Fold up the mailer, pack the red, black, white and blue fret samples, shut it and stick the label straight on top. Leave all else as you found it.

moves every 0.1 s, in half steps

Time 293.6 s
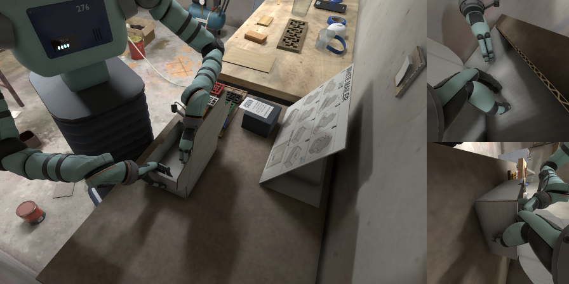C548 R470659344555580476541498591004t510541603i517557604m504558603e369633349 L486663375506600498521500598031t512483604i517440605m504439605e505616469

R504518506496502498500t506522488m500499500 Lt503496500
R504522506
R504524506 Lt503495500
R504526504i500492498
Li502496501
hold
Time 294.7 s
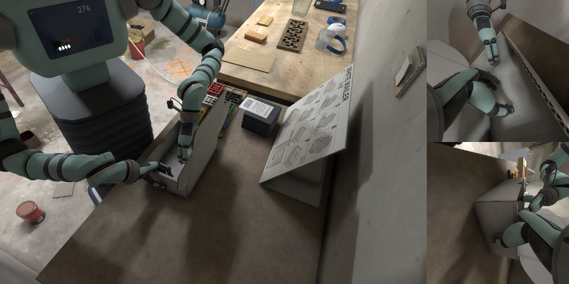C548 R471659345555580476542499591008t510538603i517558604m504559604e369633349 L484657376506600497513502599059t515494605i520419605m504426605e504617471

R502492506t500499499i500502500m500503500 L496416504500488500500t498511500i498497500
Rt500498499i500503500m500504500 L496418504500480500500t497504500
R498496502t501485501i500509501m500509501 L494430504500474502500t498501500i499503501
R496492502t502473501i500515501m500515501e504502506 L494446504500468502500
R490478504502500506500t502471501i500519501m500518501e504496496 L496454502500466502500
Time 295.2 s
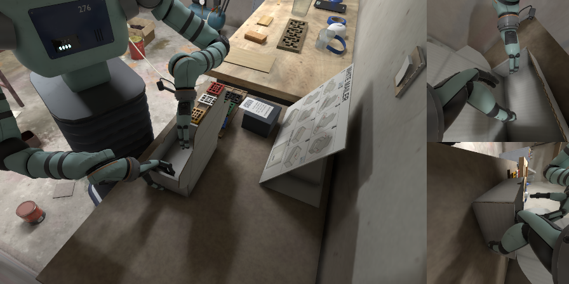C548 R471658345555580475542499591038t512520604i518571606m504572605e369633350 L484638377505600498490502599068t513501604i518420605m504420605e508611468

R484460509504500512500t501475500i500517500m500519500 L496458502500466502500
R478448511507500514500t501484500m499512500 L494460502500466504500
R474442509509502516500m499504500 L494460502502466504500
R476440501513508518500i500499500m500498500 L494458502502464502500
R478442491515514515500i500497500m500496500 L494458504500464502500
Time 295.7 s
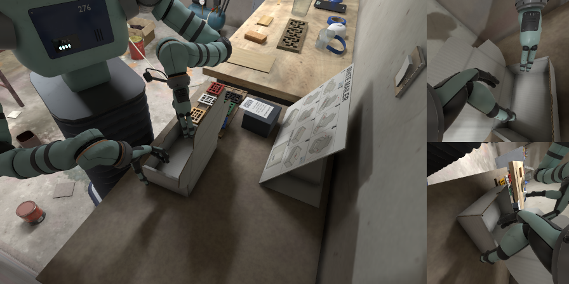C548 R464643347542588480546498589071t513500604i518583605m503585605e370628341 L483627378503600500457501590068t513501604i518420605m504420605e510609459

R481452481517522513500i500496500m500496500 L496458504500466504500
R485462475518526509500i500496500m500496500 L496458502500466502500
R487466470518528507500m500496500e495490486 L496462502500470502500
R487466470516530507500 L496468502500474502500e513468467
R487468472516530507500 L498482502e507480480
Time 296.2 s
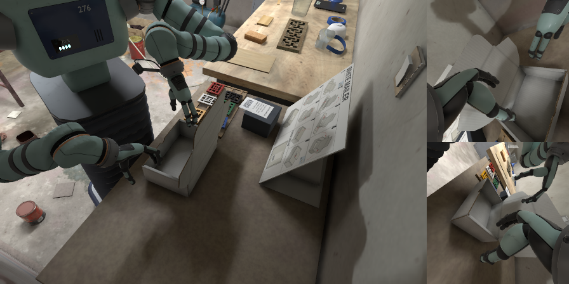C548 R461634340531594485566490575067t513500604i517579605m503579605e368623335 L482618378500600500435500576068t513501604i518420605m504420605e513601449

R487468472516528507500 L498492502500496500500e502494492
R487466470516528507500 Le498500498
R489466470516528507500
R487468472516528507500
R487468470516530507500
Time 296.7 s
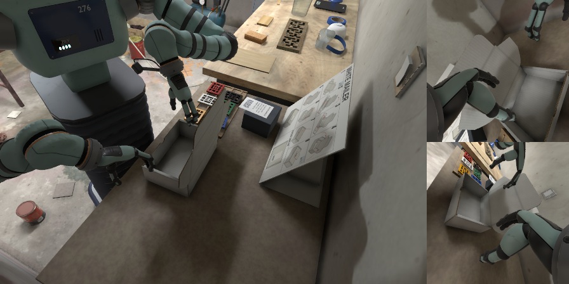C548 R457626332521598493584485552066t513500604i517579605m503579605e365618329 L482618378500600500434500575068t513501604i518420605m504420605e513600448

R487466470516530507500
R487468470516528507500
R489472476514524507500
R491476482512520506500
R494486490
